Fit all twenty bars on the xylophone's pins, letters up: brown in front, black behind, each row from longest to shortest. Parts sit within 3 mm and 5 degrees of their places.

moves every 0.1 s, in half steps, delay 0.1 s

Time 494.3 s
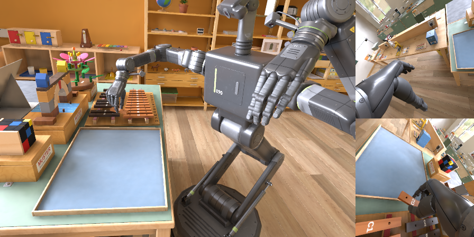C526 R434615516500600500462500408010t515529625i515564626m506544568r490541560l478540555e489561602 L550542364500600500577500564096t515512623i521394624m504394625r487393622l472396602e620551366

R486498566500542500500
R488498563500542500500
R489498565502542501500
R489500564502542501500
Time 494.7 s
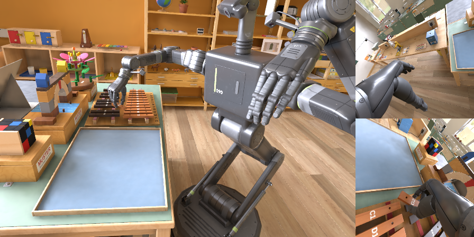C526 R432615530500600499436500423010t515529625i515564626m506544568r490541560l478540555e499563607 L550542364500600500577500564096t515512623i521394624m504394625r487393622l472396602e620551366

R491498565502542501500e545514517
R491498565500542500500
R493498565500542500500
R495500566502542501500
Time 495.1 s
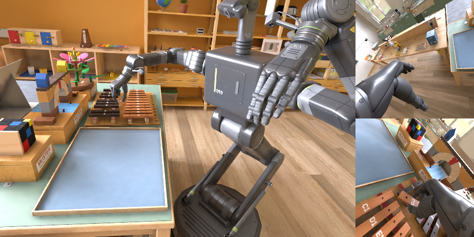C526 R430615543500600499417500445010t515529625i515564626m506544568r490541560l478540555e508565610 L550542364500600500577500564096t515512623i521394624m504394625r487393622l472396602e620551366

R495498566502542501500e538510509
R496498564502542501500e534512507
R497498565500544500500e531514504
R500498564500542500500
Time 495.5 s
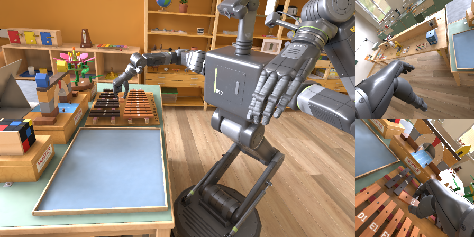C526 R429615556500600500404500472010t515529625i515564626m506544568r490541560l478540555e515567611 L550542364500600500577500564096t515512623i521394624m504394625r487393622l472396602e620551366

R501498567500542500500
R501498567503542499500
R504500566503542499500
R504498566502542501500e521508501
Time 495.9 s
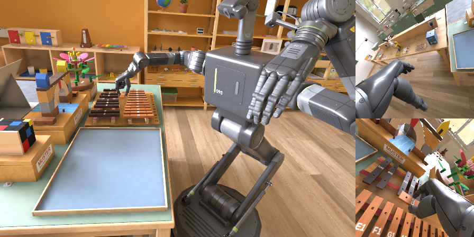C526 R429615570500600500400500501010t515529625i515564626m506544568r490541560l478540555e521568612 L550542364500600500577500564096t515512623i521394624m504394625r487393622l472396602e620551366

R504498566500542500500e521512501
R504498566500542500500e517512502
R507500568500542500500
R507498568502542501500
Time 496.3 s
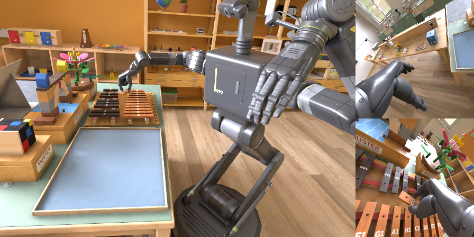C526 R430615584500600500404500530010t515529625i515564626m506544568r490541560l478540555e525570612 L550542364500600500577500564096t515512623i521394624m504394625r487393622l472396602e621551366

R507498568503542499500
R507498568501542498500
R510498567500542500500
R510498567502542501500e504510500
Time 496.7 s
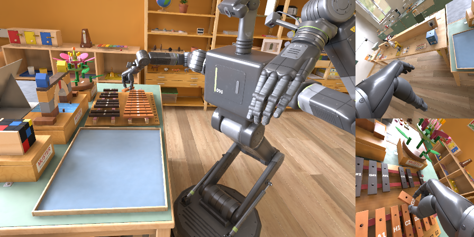C526 R432615598500600500417500556010t515529625i515564626m506544568r490541560l478540555e526570612 L550542364500600500577500564096t515512623i521394624m504394625r487393622l472396602e621551366

R510498567502542501500
R510498567500544500500
R513498566501542498500
R512498568501542498500
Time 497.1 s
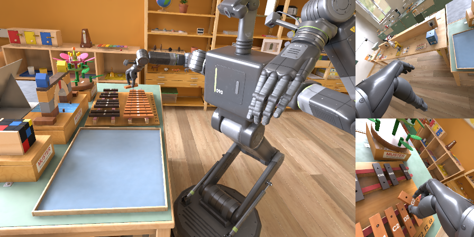C526 R434615611499600500437500578010t515529625i515564626m506544568r490541560l478540555e526571612 L550542364500600500577500564096t515512623i521394624m504394625r487393622l472396602e620551366

R512498568502542501500
R512502568502542501500
R515510567502542501500
R513518562501538498500e487512496
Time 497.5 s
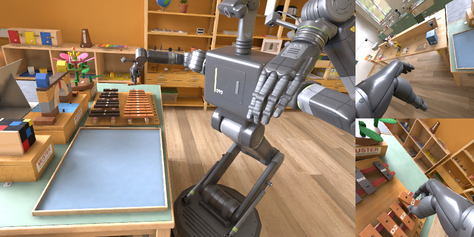C526 R436616626500600500462500593010t515529625i515564626m506544568r490541560l478540555e525570612 L550542364500600500577500564096t515512623i521394624m504394625r487393622l472396602e620551366

R511526552501532498500e487514496
R506528534500524500500e488510497
R503526517502512501500
R500518504502504501500
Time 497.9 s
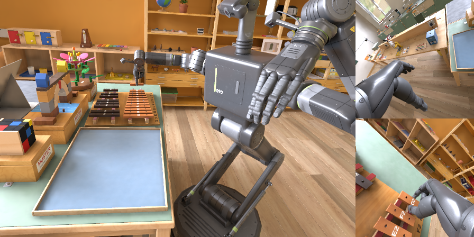C526 R438621635500600500482500598010t515529625i515564626m506544568r490541560l478540555e523572612 L550542364500600500577500564096t515512623i521394624m504394625r487393622l472396602e621551366

hold
hold
hold
hold
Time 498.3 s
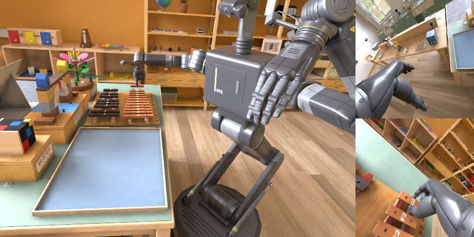C526 R438623635500600500482500598010t515529625i515564626m506544568r490541560l478540555e522573612 L550542364500600500577500564096t515512623i521394624m504394625r487393622l472396602e621551366

hold
R500498496
R501498494
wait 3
R497500496
R498502495
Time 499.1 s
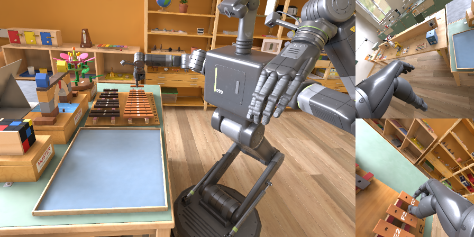C526 R438623635500600500482500598010t515529625i515564626m506544568r490541560l478540555e523573612 L550542364500600500577500564096t515512623i521394624m504394625r487393622l472396602e621551366

R498504495
R500508496
R499512497
R501512498
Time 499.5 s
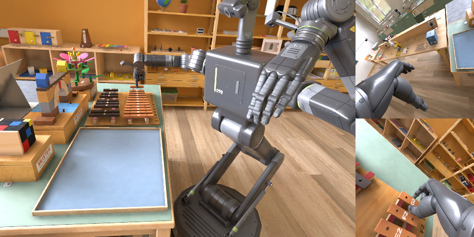C526 R438625634500600500482500598010t515529625i515564626m506544568r490541560l478540555e522573611 L550542364500600500577500564096t515512623i521394624m504394625r487393622l472396602e621551366

R501508498
hold
hold
hold
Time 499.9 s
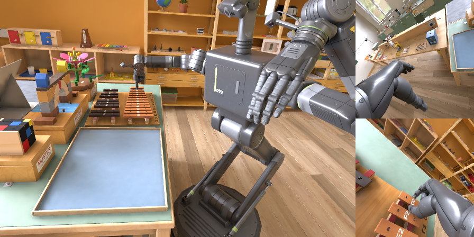C526 R438627634500600500482500598010t515529625i515564626m506544568r490541560l478540555e522573611 L550542364500600500577500564096t515512623i521394624m504394625r487393622l472396602e621551366

R499506497t500502499i500497499
R499512497t500501500i500499500
R498510499t500499500i500501500
Rt500498500i500502500
Rt500498500i500503500
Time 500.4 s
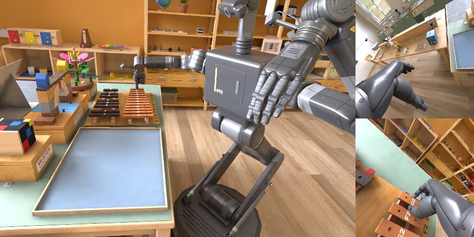C526 R438629635500600500482500598012t515528625i515566626m506544568r490541560l478540555e522574611 L550542364500600500577500564096t515512623i521394624m504394625r487393622l472396602e621551366

Rt500497500i500503500
R502488496t500495500i500503500
R502472496t500494500
R503448499t500494500
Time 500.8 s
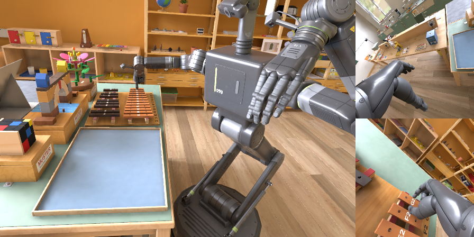C526 R438628635500600500482500598015t515526624i515569626m506544568r490541560l478540555e522573611 L550542364500600500577500564096t515512623i521394624m504394625r487393622l472396602e621551366

R506424501500502500500t500498500m500500502r500500502l500500501
R514406507500504500500t500501500m500499503r500499503l501499502e509486504
R527398513500508500500t500502500m500499504r500499504l501499504
R542402523500512500500t500502500i500499499m500499503l501499503
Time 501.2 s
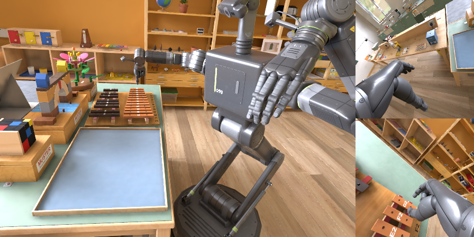C526 R440612636500600500484500599019t515523624i515570626m506543570r490540562l478540556e524570612 L550542364500600500577500564096t515512623i521394624m504394625r487393622l472396602e621551366

R560414531501516498500m500500502r500500502l500500502
R578444542501520498500i500499500m500500502r500500502l500500501
R588470547500524500500l500500501
R582490546500522500500m500501502
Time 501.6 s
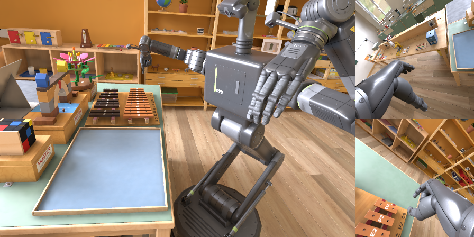C526 R453598643500600500496500600017t515524624i515569625m506543573r490540565l478539559e533567613 L550542364500600500577500564096t515512623i521394624m504394625r487393622l472396602e621551366

R567496536500518500500e542510496
R542498523501512498500
R527498513500508500500
R511498505
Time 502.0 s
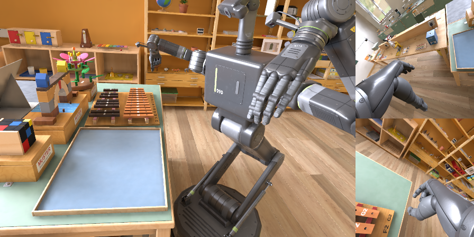C526 R465598650500600500507500600017t515524624i515569626m506544574r490540566l478539559e540568612 L551542364500600500577500564096t515512623i521394624m504394625r487393622l472396602e620551366

hold
hold
R499498497
hold
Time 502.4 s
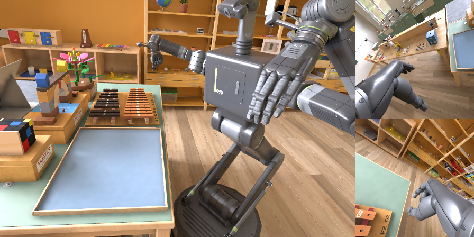C526 R467598651499600500508500600017t515524624i515569626m506544574r490540566l478539559e540569612 L551542364500600500577500564096t515512623i521394624m504394625r487393622l472396602e620551366

hold
hold
hold
hold
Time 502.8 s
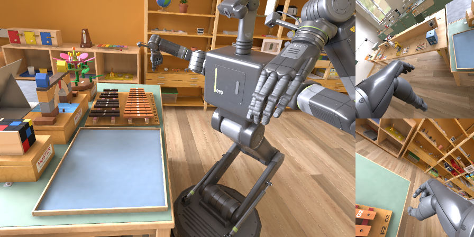C526 R467598651500600500508500600017t515524624i515569626m506544574r490540566l478539559e540569612 L550542364500600500577500564096t515512623i521394624m504394625r487393622l472396602e620551366

hold
hold
hold
hold
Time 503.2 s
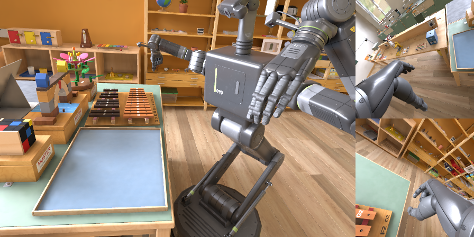C526 R467598651500600500508500600017t515524624i515569626m506544574r490540566l478539559e540569612 L551542364500600500577500564096t515512623i521394624m504394625r487393622l472396602e620551366

done
